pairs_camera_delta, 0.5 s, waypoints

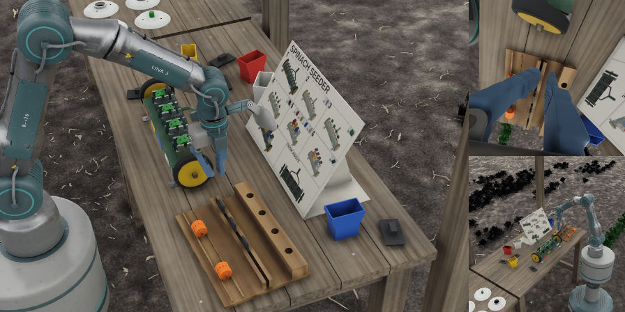R -41 34 1616, 5 75 65, 92 -29 26, 14. Base. Camera 1196, -5 -76 -64

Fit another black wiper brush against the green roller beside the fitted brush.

position x=+69 y=+140 z=-98 rotation rx=-0.8 ry=-1.1 rz=-0.9 | base forward=+0 left=+0 turn_left=+0.0
